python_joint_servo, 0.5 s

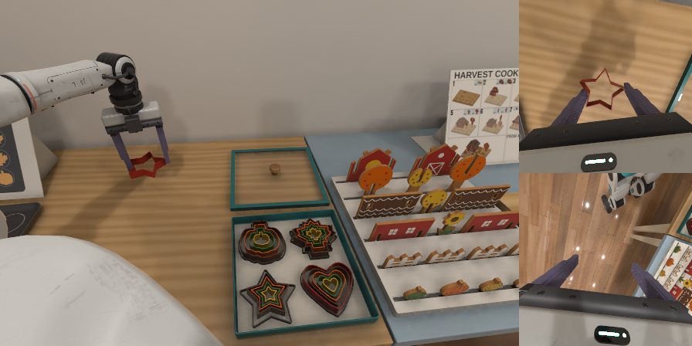R joints 156 77 -119 118 -61 115 -103, 300 -369 324, 0 0 -100, 56 83 0, 128. L joints 88 85 -94 66 -88 84 44, 372 668 83, 0 1 -100, 89 -46 -1, 89. Torso joints 398. Base. Head 40 40. Camera 135 55 527, 58 49 -64, 65 -76 0
right.servo_j([2.722, 1.352, -2.077, 2.052, -1.058, 2.008, -1.789])
right.gripper.move(0.128)
left.servo_j([1.543, 1.485, -1.648, 1.156, -1.543, 1.468, 0.762])
left.gripper.move(0.089)
torso.move(0.398)
base.move(0.000, 0.000, 0.000)
head.move(0.701, 0.699)

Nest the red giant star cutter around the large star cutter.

left.servo_j([1.492, 1.594, -1.590, 1.805, -1.594, 1.475, 1.312])
left.gripper.move(0.081)
head.move(0.700, 0.699)
